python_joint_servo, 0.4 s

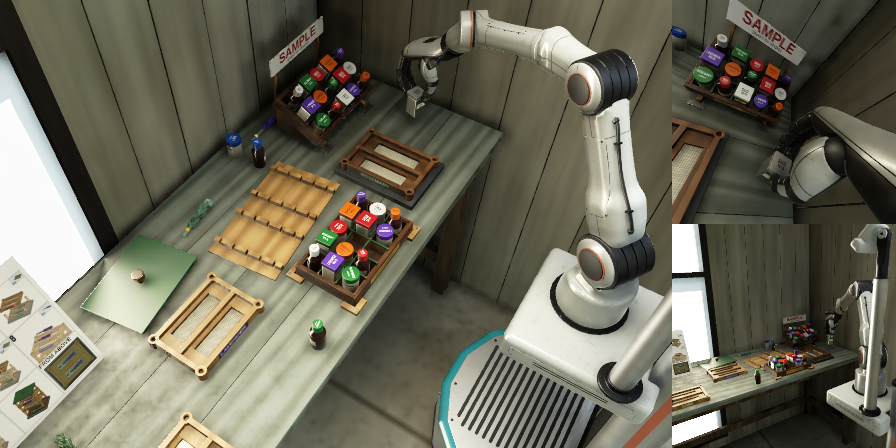R joints 32 26 89 8 35 -35, 686 -325 124, 0 0 -100, 95 -31 0, 35, tips 21 38 176, 34 94 178, 9 94 178, -14 60 80, -31 59 72. Torso joints 447. Base. Camera 104 950 1288, 35 -52 -78, -84 -55 -1
arm.servo_j([0.555, 0.446, 1.551, 0.134, 0.614, -0.604])
arm.gripper.move(0.035)
arm.move_thumb(0.021, 0.038, 0.176)
arm.move_index(0.034, 0.094, 0.178)
arm.move_middle(0.009, 0.094, 0.178)
arm.move_ring(-0.014, 0.060, 0.080)
arm.move_little(-0.031, 0.059, 0.072)
torso.move(0.447)
base.move(0.000, 0.000, 0.000)

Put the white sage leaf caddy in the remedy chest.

arm.servo_j([0.536, 0.364, 1.534, 0.059, 0.723, -0.575])
arm.gripper.move(0.020)
arm.move_thumb(0.022, 0.055, 0.172)
arm.move_index(0.033, 0.086, 0.176)
arm.move_middle(0.008, 0.086, 0.175)
arm.move_ring(-0.014, 0.062, 0.079)
